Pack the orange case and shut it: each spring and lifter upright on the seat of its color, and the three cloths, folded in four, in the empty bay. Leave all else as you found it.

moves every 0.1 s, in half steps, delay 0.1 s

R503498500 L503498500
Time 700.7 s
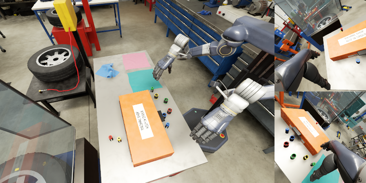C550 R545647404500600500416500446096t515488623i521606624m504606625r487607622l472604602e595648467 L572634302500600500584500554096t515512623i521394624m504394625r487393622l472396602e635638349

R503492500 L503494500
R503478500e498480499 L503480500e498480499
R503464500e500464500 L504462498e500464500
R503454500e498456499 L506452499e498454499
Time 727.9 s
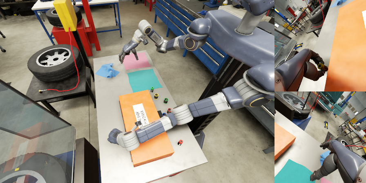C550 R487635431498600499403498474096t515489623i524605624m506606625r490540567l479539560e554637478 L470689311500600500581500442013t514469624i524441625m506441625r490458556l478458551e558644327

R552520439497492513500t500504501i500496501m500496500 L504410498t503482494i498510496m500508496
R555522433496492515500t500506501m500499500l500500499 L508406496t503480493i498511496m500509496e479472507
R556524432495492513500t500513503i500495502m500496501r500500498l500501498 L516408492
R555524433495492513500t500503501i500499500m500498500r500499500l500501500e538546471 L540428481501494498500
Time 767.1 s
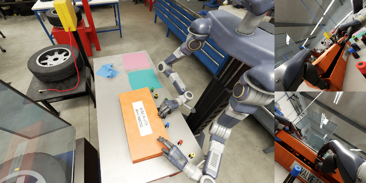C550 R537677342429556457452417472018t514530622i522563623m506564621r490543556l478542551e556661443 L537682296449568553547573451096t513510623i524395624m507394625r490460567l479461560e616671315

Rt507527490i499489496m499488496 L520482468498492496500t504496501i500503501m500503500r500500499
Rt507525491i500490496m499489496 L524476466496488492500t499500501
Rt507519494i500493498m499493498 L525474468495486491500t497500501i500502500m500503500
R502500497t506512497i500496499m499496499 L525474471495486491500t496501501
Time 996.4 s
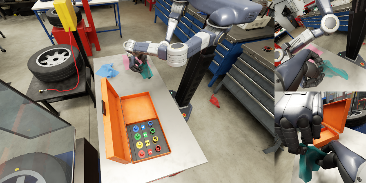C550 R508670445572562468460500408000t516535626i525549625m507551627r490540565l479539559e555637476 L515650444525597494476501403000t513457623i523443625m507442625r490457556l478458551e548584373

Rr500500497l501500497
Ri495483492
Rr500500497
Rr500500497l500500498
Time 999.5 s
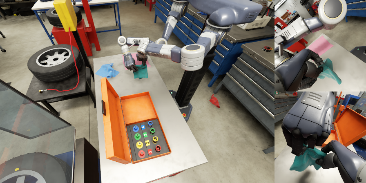C550 R497664439540592502506500400000t515536626i525550626m507551627r490543556l478541551e546630473 L513651440505600500511500401000t513457623i523443625m507442625r490457556l478458551e560578359

R497484485496482518500 L504500498498488506500
R497486488496484518500 L503498500499490507500
R497490490496488515500 L503498500499490507500
R501492493497490510500 L503500500499492504500
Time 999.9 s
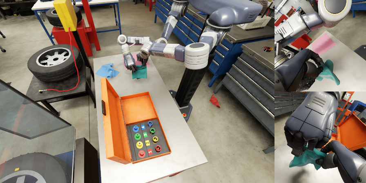C550 R496661436526596505519500402000t516536626i525550626m507551627r490543556l478541551e546629472 L513651440499600500520500402000t513457623i523443625m507442625r490457556l478458551e563575357

R501492496499492507500 L502500501498494503500
hold
hold
hold
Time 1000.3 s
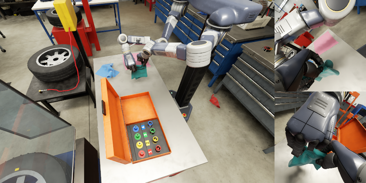C550 R495660434520598506525500403000t516536626i525550626m507551627r490543556l478541551e547628472 L513651439497600499525500403000t513457623i523443625m507442625r490457556l478458551e564573357

hold
hold
hold
hold
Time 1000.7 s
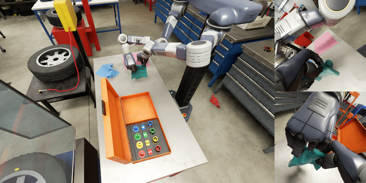C550 R495660434520598505525500403000t516536626i525550626m507551627r490543556l478541551e547628472 L513651439497600499525500403000t513457623i523443625m507442625r490457556l478458551e564573357

hold
hold
hold
hold
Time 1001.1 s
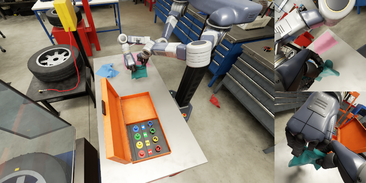C550 R495660435520598505524500403000t516536626i525550626m507551627r490543556l478541551e547628472 L513651439497600499525500403000t513457623i523443625m507442625r490457556l478458551e564573357

hold
R502492504 L503494502
R502486504 L503486502
R502482501 L502482501
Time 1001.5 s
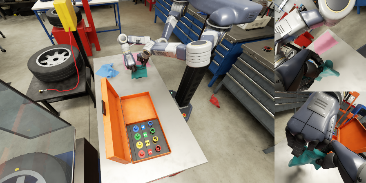C550 R495659435520598505524500403000t516536626i525550626m507551627r490543556l478541551e546628471 L513651439497600499525500403000t513457623i523443625m507442625r490457556l478458551e564572357

R502480501 L502480501
hold
hold
hold
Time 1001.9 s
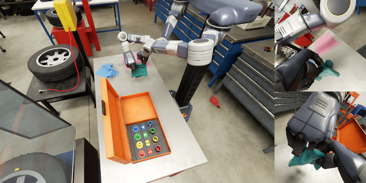C550 R495656435520598505525500403000t516536626i525550626m507551627r490543556l478541551e546627471 L513648439496600499525500403000t513457623i523443625m507442625r490457556l478458551e564571357

R500498503 L502498504
hold
B501506500
R503498502 B504516500
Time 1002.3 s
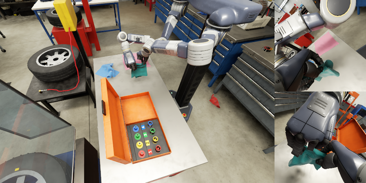C550 R495656435520598505525500403000t516536626i525550626m507551627r490543556l478541551e546627471 L513648439497600499525500403000t513457623i523443625m507442625r490457556l478458551e564570357

B507527500
B510537500
B511546500
B513553501
